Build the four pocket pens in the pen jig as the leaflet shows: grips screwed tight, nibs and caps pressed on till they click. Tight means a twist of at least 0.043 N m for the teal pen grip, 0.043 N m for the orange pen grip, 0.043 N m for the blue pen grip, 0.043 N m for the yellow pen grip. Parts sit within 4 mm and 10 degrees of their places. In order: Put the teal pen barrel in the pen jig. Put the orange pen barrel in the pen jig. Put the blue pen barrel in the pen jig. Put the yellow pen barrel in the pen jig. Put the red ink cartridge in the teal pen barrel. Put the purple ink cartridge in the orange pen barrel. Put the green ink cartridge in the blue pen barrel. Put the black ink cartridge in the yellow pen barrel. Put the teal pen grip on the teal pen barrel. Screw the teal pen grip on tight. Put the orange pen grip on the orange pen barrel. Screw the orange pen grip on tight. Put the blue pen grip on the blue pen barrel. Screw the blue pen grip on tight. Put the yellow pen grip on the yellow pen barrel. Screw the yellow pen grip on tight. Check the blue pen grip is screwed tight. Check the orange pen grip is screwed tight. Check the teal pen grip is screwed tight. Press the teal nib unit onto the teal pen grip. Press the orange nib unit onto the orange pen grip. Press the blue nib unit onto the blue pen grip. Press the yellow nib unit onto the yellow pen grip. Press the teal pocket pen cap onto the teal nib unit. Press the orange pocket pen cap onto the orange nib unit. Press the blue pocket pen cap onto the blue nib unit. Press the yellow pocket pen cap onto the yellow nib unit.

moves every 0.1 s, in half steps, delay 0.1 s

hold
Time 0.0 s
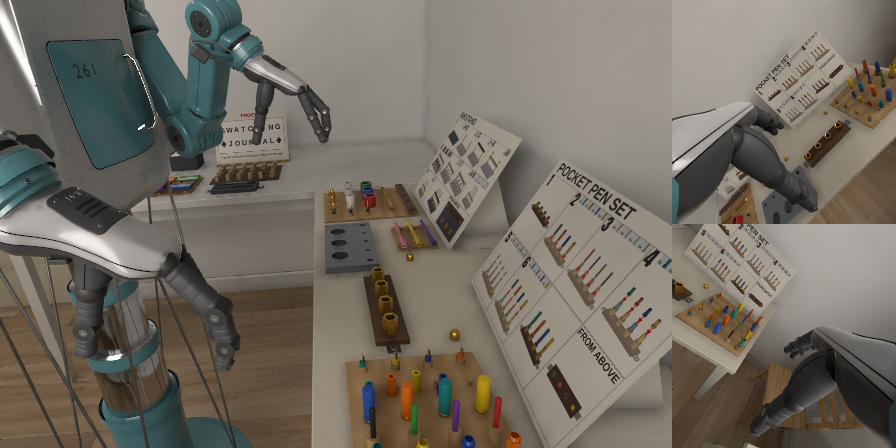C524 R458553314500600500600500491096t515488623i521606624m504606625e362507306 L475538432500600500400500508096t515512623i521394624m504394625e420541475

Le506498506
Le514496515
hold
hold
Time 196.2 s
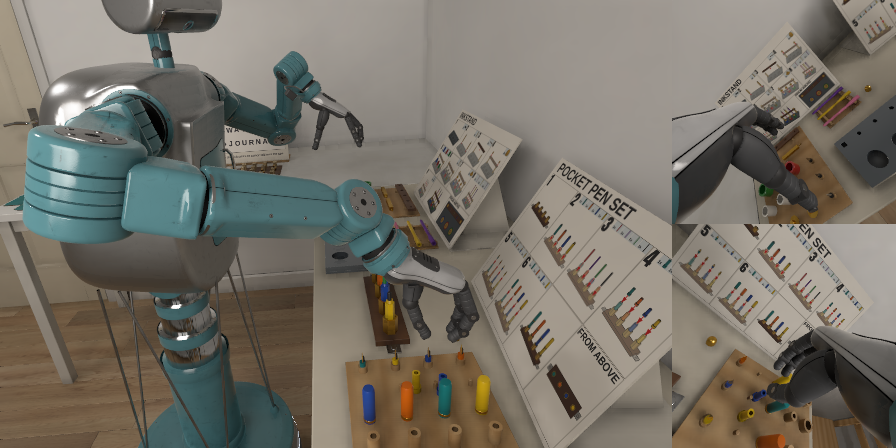C524 R528597368507600500600493496021t515529624i524565625m507565625e438526339 L494566532500600500400500497096t515512623i521394624m504394625e449562585

R504522481501468498500
R503524490501480498500
R499522497500490500500
R500512500
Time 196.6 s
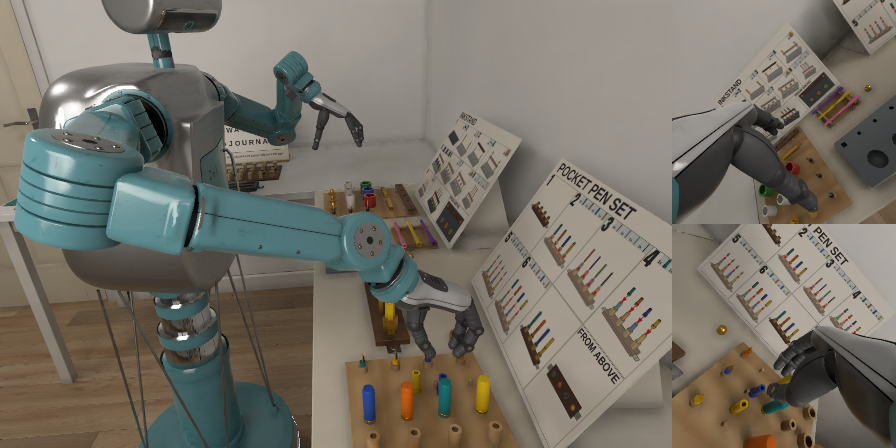C524 R528602366508600501599492512021t515529624i524565625m507565625e438527338 L494566532500600500400500497096t515512623i521394624m504394625e449562585

hold
hold
R500516500
R500532500
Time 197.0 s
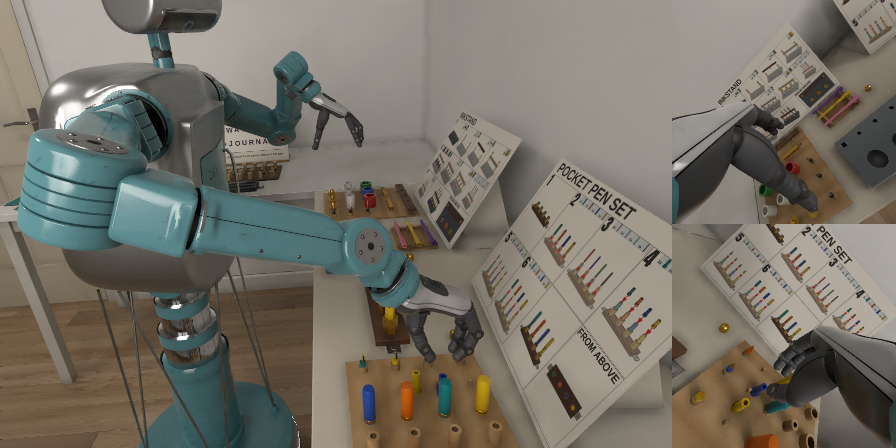C524 R528604366508600501599492513021t515529624i524565625m507565625e439528339 L494566532500600500400500497096t515512623i521394624m504394625e449562585

R500540500
R500540500t500502500i500497500m500497500
R500536500t500504500i500495500m500495500
R498530499t500504500i500495500m500495500
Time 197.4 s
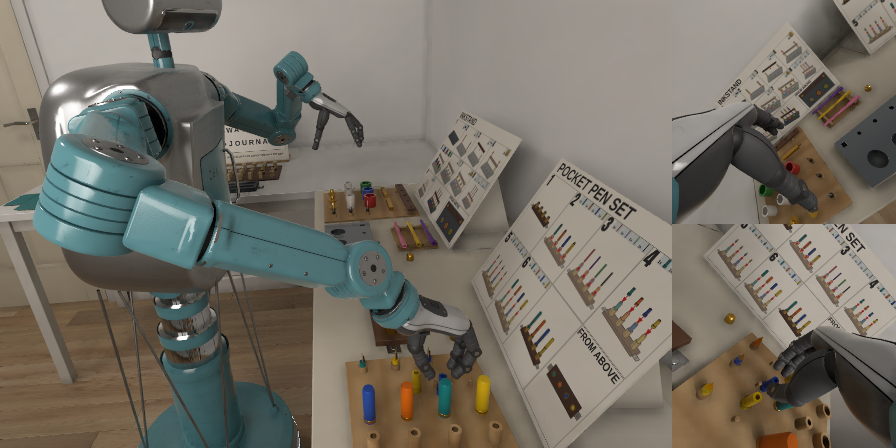C524 R528612366508600501599492513017t516531624i524562626m507562625e442530340 L494566532500600500400500497096t515512623i521394624m504394625e449562585

R500518500t500504500i500494500m500495500
Rt500504500i500494500m500495500
Rt499504500i500494500m500495500
Rt499504500i500494500m500494500
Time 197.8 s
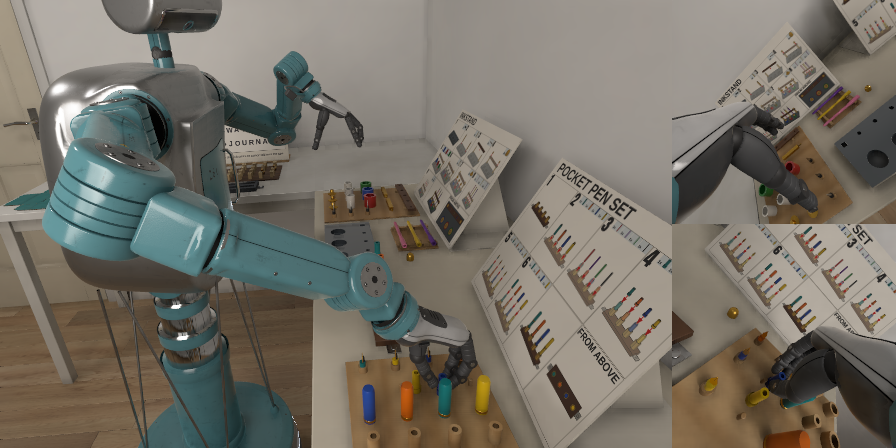C524 R528615366508600501599492513006t516535624i524556626m507557626e443531340 L494566532500600500400500497096t515512623i521394624m504394625e449562585

Rt500502499i500498499m499499499
Rt501506498i499498498m499498498
Rt501510496i499497498m499496497
R500498500t501509497i499498499m500496498
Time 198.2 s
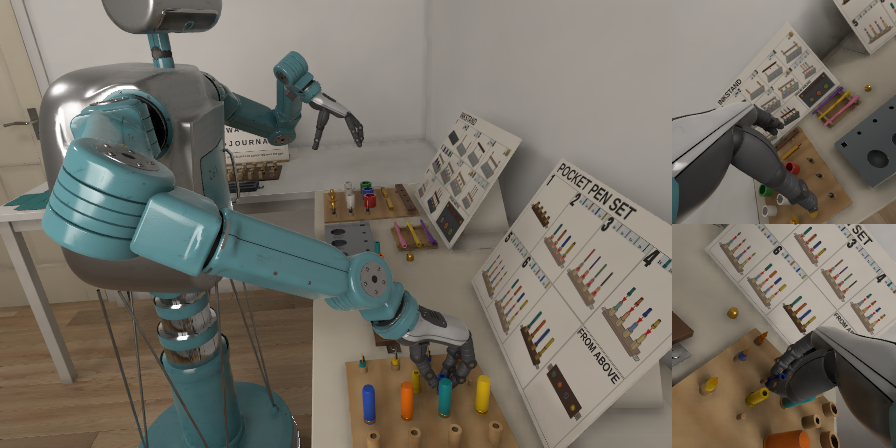C524 R528615366508600501599492513003t516536624i524554625m506556625e443531340 L494566532500600500400500497096t515512623i521394624m504394625e449562585

R499484502t500506498i499497499
R497468505e483500493
R491454523500494500500e475500490
R486446545500486500500e477494491
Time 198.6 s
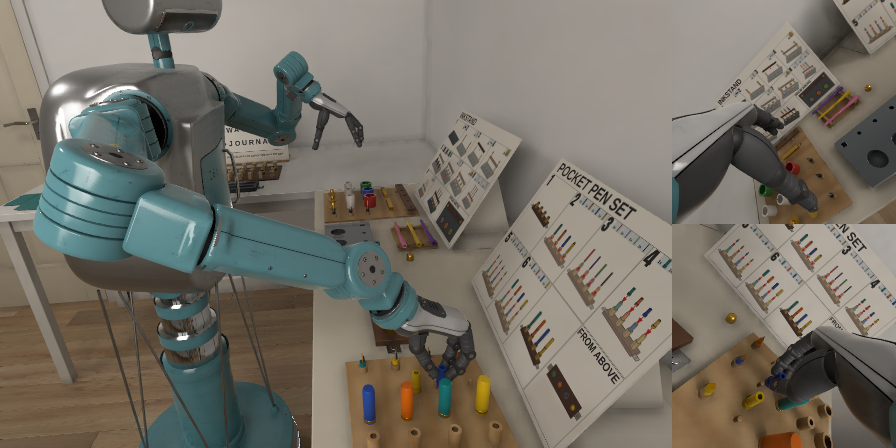C524 R527609368508600501599492514003t516537624i524554625m506556625e440531339 L494566532500600500400500497096t515512623i521394624m504394625e449562585

R480442567500476500500e487486495
R476444581500470500500e497484498
R473448586500466500500
R472452588502464501500t500507498i499496499
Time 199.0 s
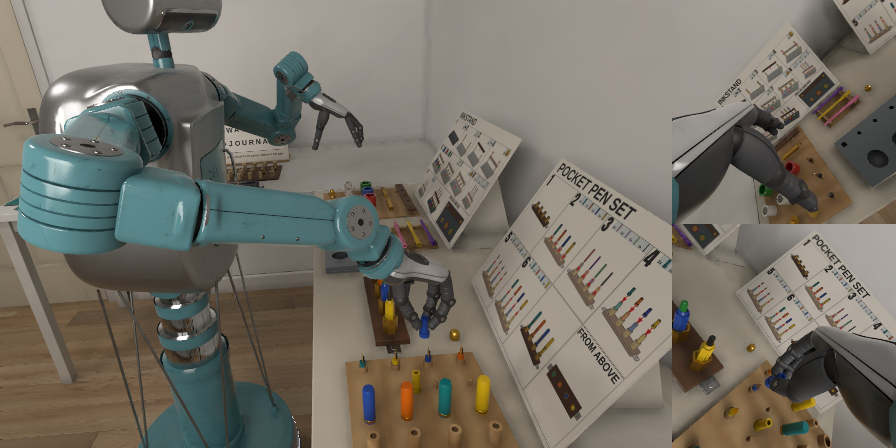C524 R523596385508600502593492535003t516537624i524554625m506556625e438528338 L494566532500600500400500497096t515512623i521394624m504394625e449562585

R471458590502464501500t500508498m500495498
R472462592500464500500t500509497
R473468591500466500500t500508497
R475476587502468501500t500506499i499497499m499497499
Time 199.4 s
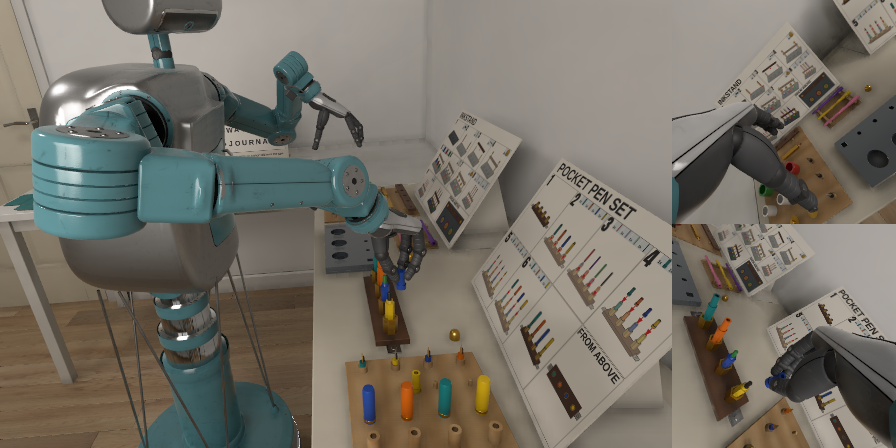C524 R517588404507600504581492558003t516537624i524554625m507556625e442525340 L494566532500600500400500497096t515512623i521394624m504394625e449562585

R477492572502474501500
R483506553500480500500
R490518529500488500500t500506498m500496498
R496524511502494501500
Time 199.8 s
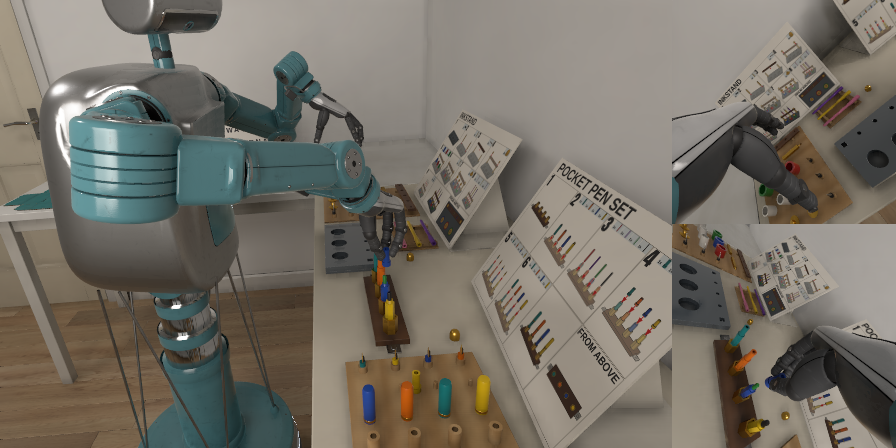C524 R513588416506600505571492570003t515537624i523554626m506556625e448524343 L494566532500600500400500497096t515512623i521394624m504394625e449562585

R499518502
hold
hold
hold
R500502500e506492506
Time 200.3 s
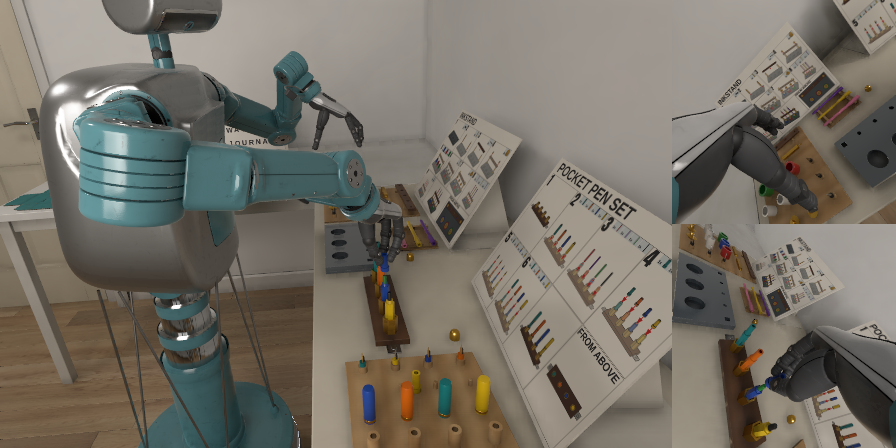C524 R513591417506600506571492570003t515536624i523554625m506556625e449525343 L494566532500600500400500497096t515512623i521394624m504394625e449562585

R500506500497500501500e505490503
R499510502e507498504
R500512500497500501500e505504503
R500510500
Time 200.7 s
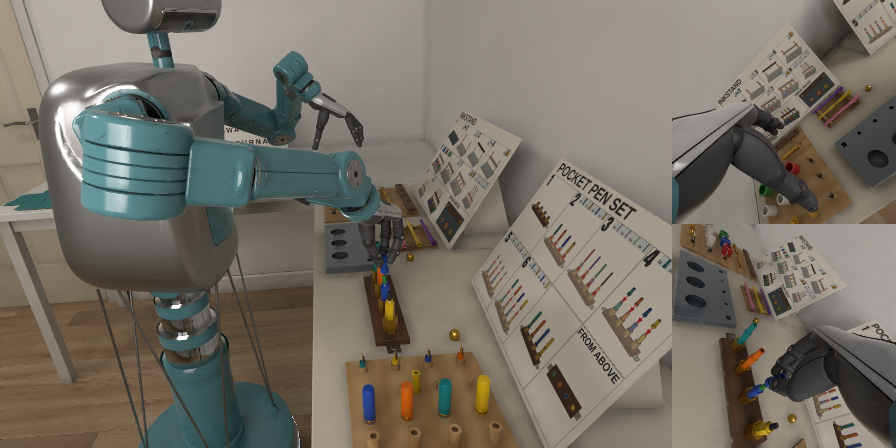C524 R513592417505600505571493571003t515536624i523554625m506556625e450524344 L494566532500600500400500497096t515512623i521394624m504394625e449562585

R498510499
R500512500
R501512498
R500512500
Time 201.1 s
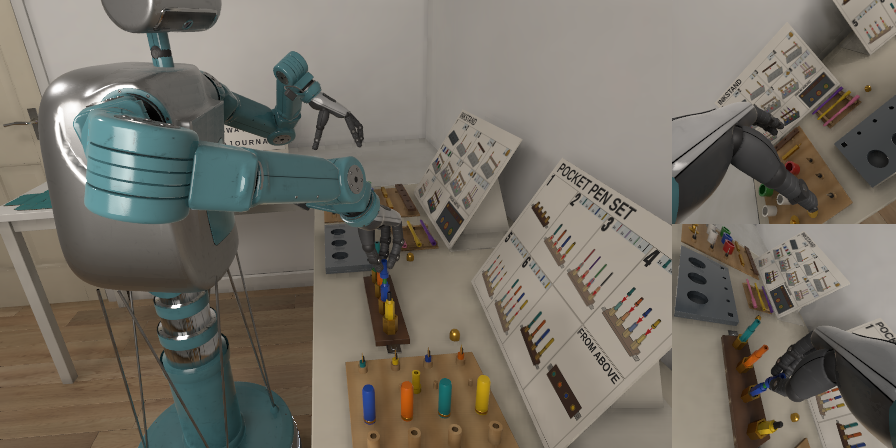C524 R513595417505600504571493571003t515536624i523554625m506556625e451525344 L494566532500600500400500497096t515512623i521394624m504394625e449562585

R500512500
R500510500
R500506500
R500506500
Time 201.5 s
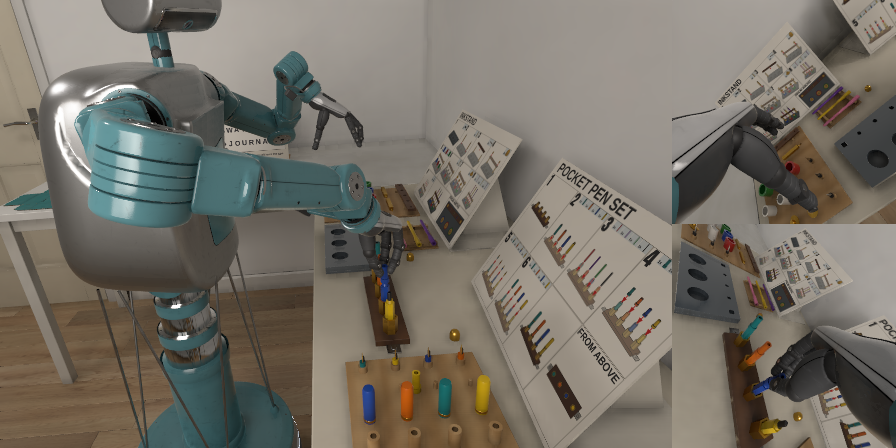C524 R513597417505600504571493571003t515536624i523554625m506556625e451526344 L494566532500600500400500497096t515512623i521394624m504394625e449562585

R500506500
R500506500
R500504500
R500504500
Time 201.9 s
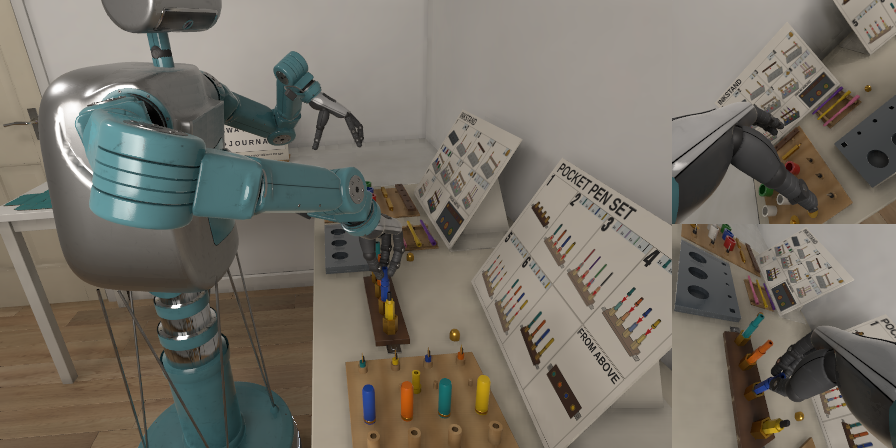C524 R513598417505600504571493571003t515537624i523554625m506556625e451526344 L494566532500600500400500497096t515512623i521394624m504394625e449562585

hold
R500500500t499508497
Ri500496498
hold
Rt500508498
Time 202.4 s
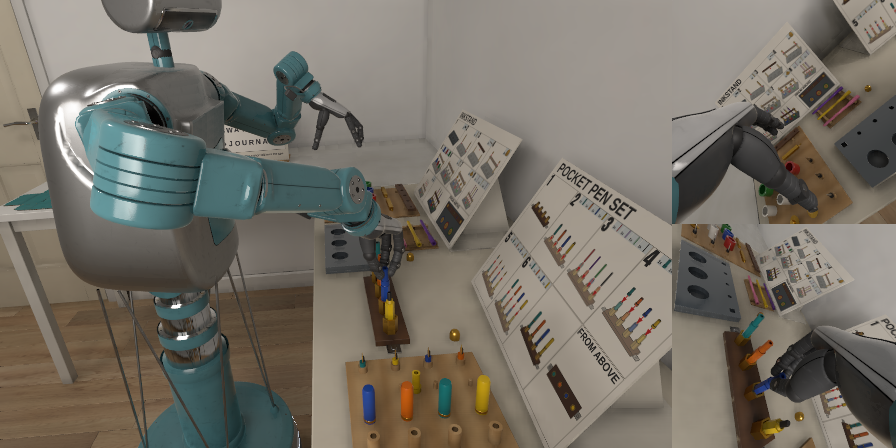C524 R513598417505600504571493571003t515537624i524553625m506556625e451526345 L494566532500600500400500497096t515512623i521394624m504394625e449562585

hold
hold
R497502501499524502500
R499502502499552502500t500508497m500495498
R501502503500576500500t501509497m500494498e510534506
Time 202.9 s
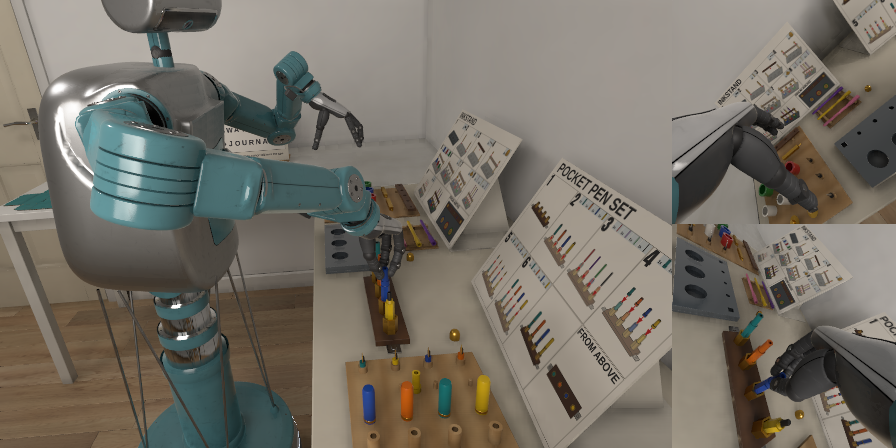C524 R513598417505600503579494562002t515537624i524553625m506556625e451528345 L494566532500600500400500497096t515512623i521394624m504394625e449562585

R502502504500592500500
R503500502499602497500
R503500502499608497500e579520564
R503500502498608499500
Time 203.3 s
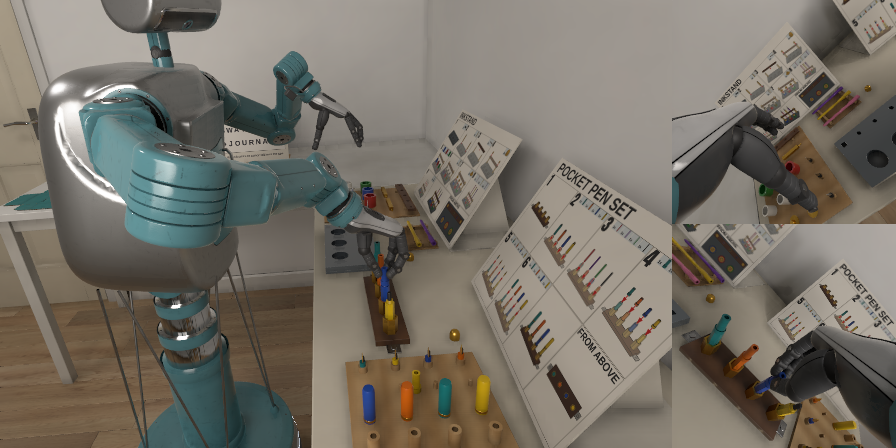C524 R513598417506600499600494497002t515537624i524553625m507556626e462534353 L494566532500600500400500497096t515512623i521394624m504394625e449562585

R503500502498608499500
R503502502498608499500e576502597
R503502502497608501500e571466601
R504500500497608501500e558452596
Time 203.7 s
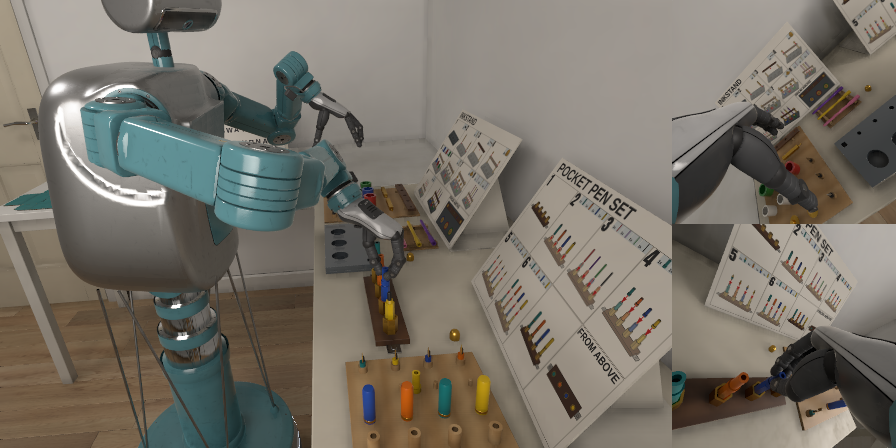C524 R513598417504600496568494426002t515537624i524553625m507556626e479534372 L494566532500600500400500497096t515512623i521394624m504394625e449562585

R504500498497608501500e542450587
R502500497497608501500e530450577
R502500497499608502500e523452573
R504500498500608500500e515472557
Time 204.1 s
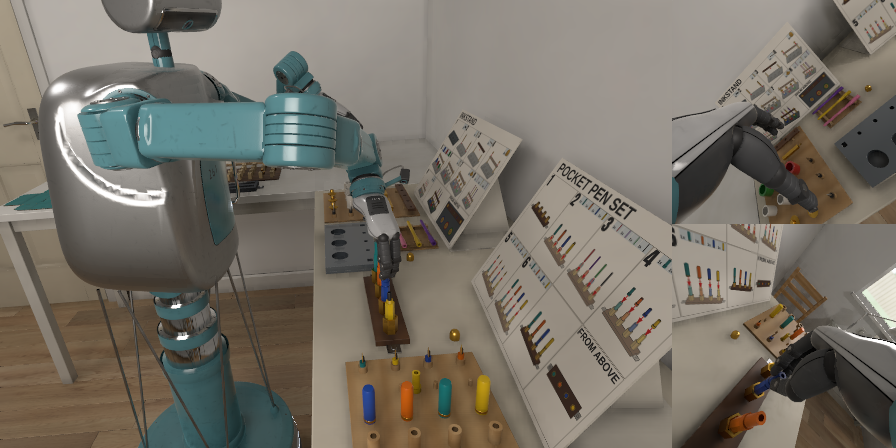C524 R514598417499600493494493400002t515537624i524553625m507556626e486523389 L494566532500600500400500497096t515512623i521394624m504394625e449562585

R504500498498606499500
R502500497500606500500t502509497m499493496
R499502497500606500500
R499502497500606500500
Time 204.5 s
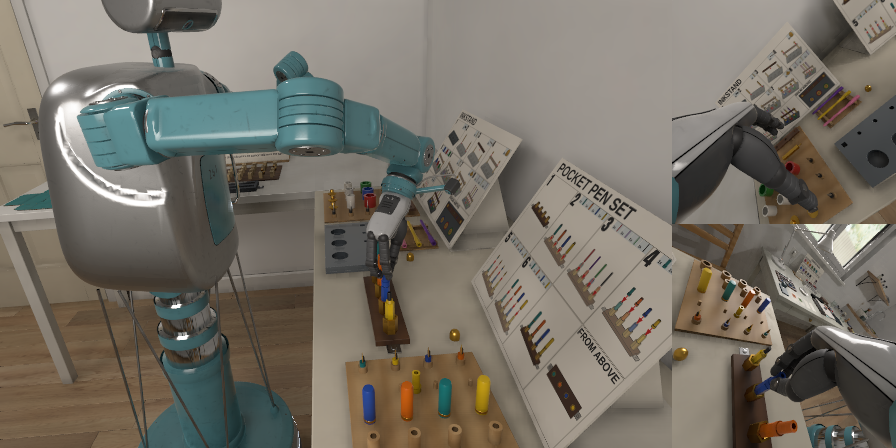C524 R514598416494600496424493435002t515537624i524553625m507556625e487527392 L494566532500600500400500497096t515512623i521394624m504394625e449562585

R499500497500604500500
R499500495500604500500e488508456
R498502496500606500500
R498500496500606500500
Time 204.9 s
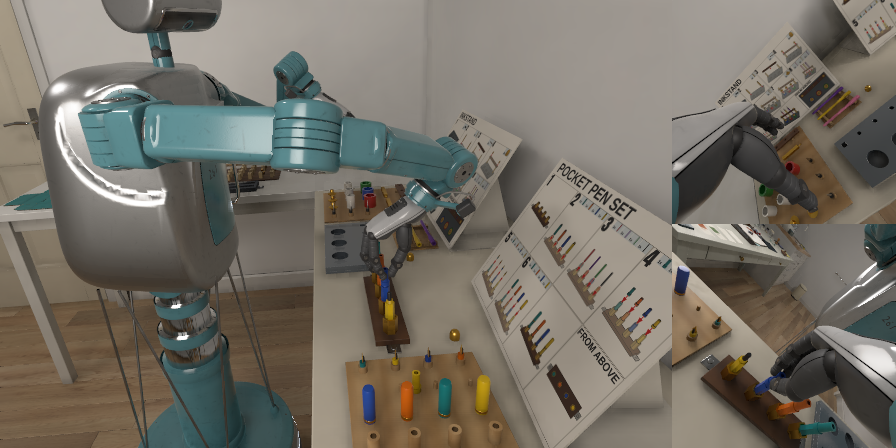C524 R514598416493600501401493509002t516537624i524553625m506555625e484530383 L494566532500600500400500497096t515512623i521394624m504394625e449562585

R497500498500606500500
R497502498500606500500
R497500498501606498500
R496500500501606498500
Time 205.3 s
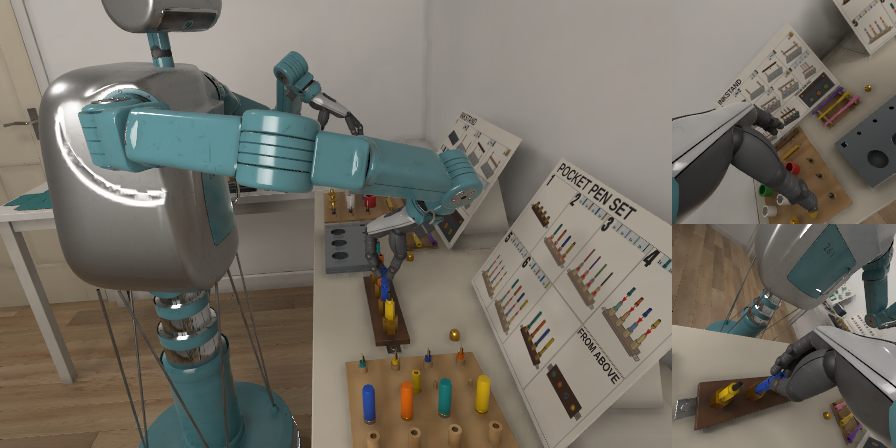C524 R513598416496600505437494578002t516537624i524553625m506555625e473529364 L494566532500600500400500497096t515512623i521394624m504394625e449562585

R496502500501604498500t501508497m500495498
R496500502501600498500t500503499i499499500m500498499
R496502502498596499500t500499500i500501500m500501500
R496502502501584498500t500499500i500501500
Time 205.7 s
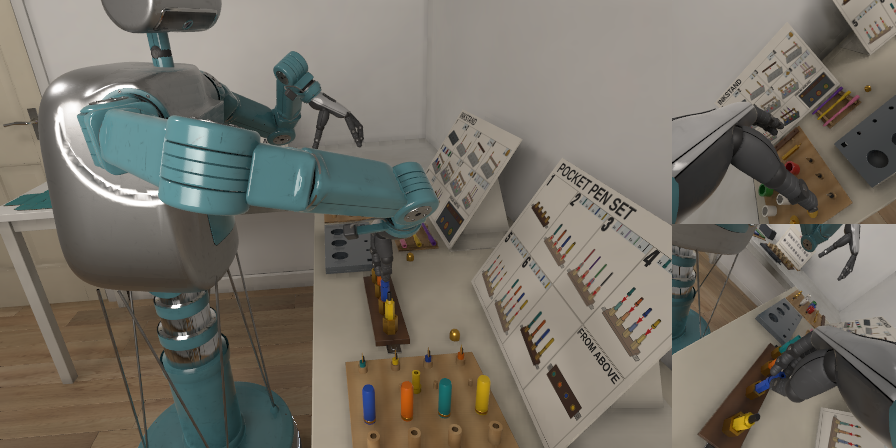C524 R513598416500600505510495599003t516537624i524554625m506556625e459526349 L494566532500600500400500497096t515512623i521394624m504394625e449562585

R496500502502566497500t500498500i500502500m500502500
R498500503501550498500t500498500i500503500m500502500
R498498503503528499500t500496500i500505500m500505500
R498498503502504501500t500495500i500508500m500506500
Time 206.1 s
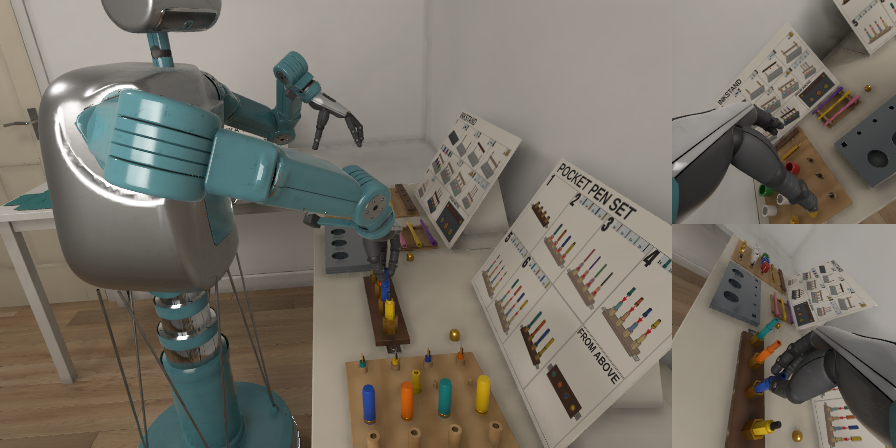C524 R513598416504600505553494585008t515534624i524557625m506559625e455519347 L494566532500600500400500497096t515512623i521394624m504394625e449562585

R500500500500476500500
R501502498498454499500m500502500e508540502
R501502498500430500500e521554512
R501500498502410501500
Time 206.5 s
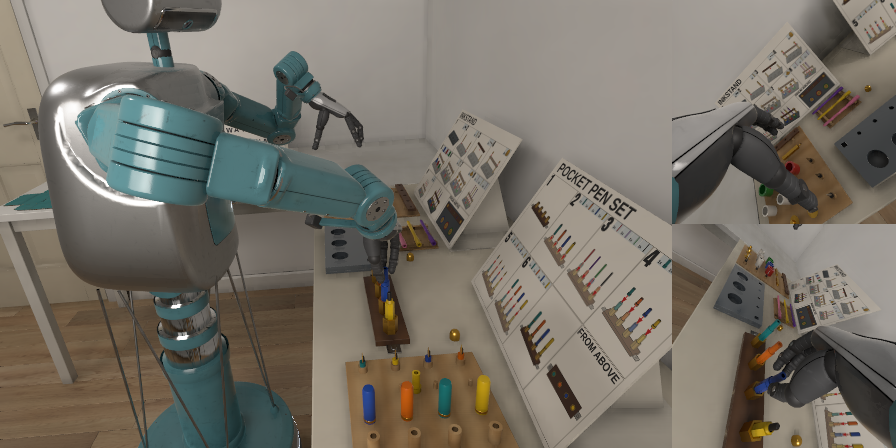C524 R513598416503600505532494595019t515530624i524564625m506564625e457527348 L494566532500600500400500497096t515512623i521394624m504394625e449562585

R502498501502398501500
R505498503500394500500
R503500502500394500500
R503500502500394500500
